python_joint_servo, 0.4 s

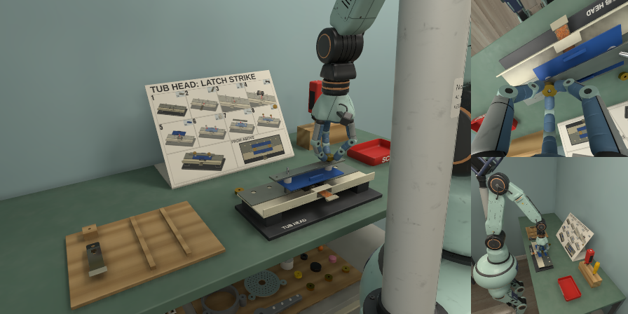R joints 9 4 137 2 32 -43, 307 -46 114, 1 1 -100, 85 53 1, 19, tips 0 -18 146, 15 8 146, -15 9 146. Torso joints 305. Base. Camera -227 493 422, 82 -43 -39, -48 -88 -4
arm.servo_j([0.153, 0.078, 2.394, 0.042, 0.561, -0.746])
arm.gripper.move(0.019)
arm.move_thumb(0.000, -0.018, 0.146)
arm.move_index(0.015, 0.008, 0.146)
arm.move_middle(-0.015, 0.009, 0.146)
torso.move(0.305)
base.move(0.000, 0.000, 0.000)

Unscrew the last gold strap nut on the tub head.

arm.servo_j([0.152, 0.079, 2.388, 0.040, 0.574, -1.695])
arm.gripper.move(0.004)
arm.move_thumb(0.000, -0.007, 0.140)
arm.move_index(0.000, 0.000, 0.137)
arm.move_middle(0.000, 0.000, 0.137)
